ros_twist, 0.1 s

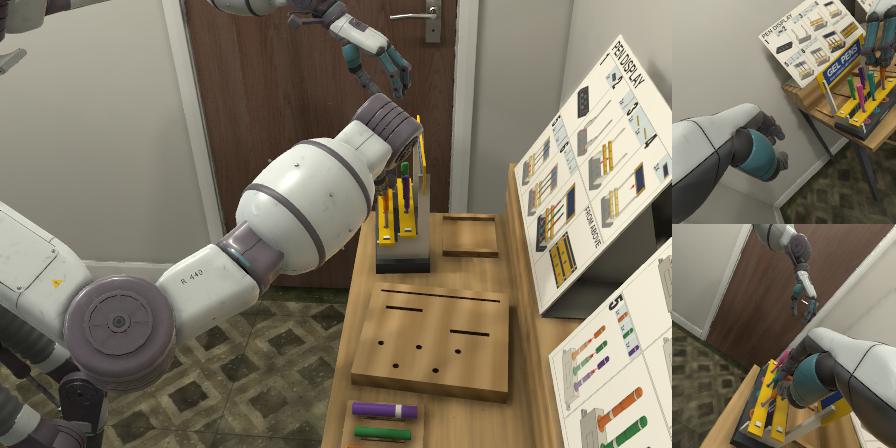R 754 81 163, 6 23 -97, 7 97 24, 0, tips 23 56 150, 29 74 155, 6 75 155. L 750 439 195, 12 -4 -99, -92 36 -13, 32, tips 23 -65 146, 30 -117 155, 6 -118 155. Base. Camera 724 -938 769, -5 83 -56, 100 2 -6

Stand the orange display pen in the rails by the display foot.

right_twist: {linear: {x: -0.003, y: 0.001, z: -0.029}, angular: {x: 0.00, y: 0.00, z: 0.00}}
right_gripper: {position: 0.000}
right_thumb: {thumb_x: 0.000, thumb_y: 0.000, thumb_z: 0.000}
right_index: {index_x: 0.000, index_y: 0.000, index_z: 0.000}
right_middle: {middle_x: 0.000, middle_y: 0.000, middle_z: 0.000}
left_twist: {linear: {x: 0.000, y: 0.000, z: 0.000}, angular: {x: 0.00, y: 0.00, z: 0.00}}
left_gripper: {position: 0.032}
left_thumb: {thumb_x: 0.000, thumb_y: 0.000, thumb_z: 0.000}
left_index: {index_x: 0.000, index_y: 0.000, index_z: 0.000}
left_middle: {middle_x: 0.000, middle_y: 0.000, middle_z: 0.000}
cmd_vel: {linear: {x: 0.000, y: 0.000}, angular: {z: 0.00}}
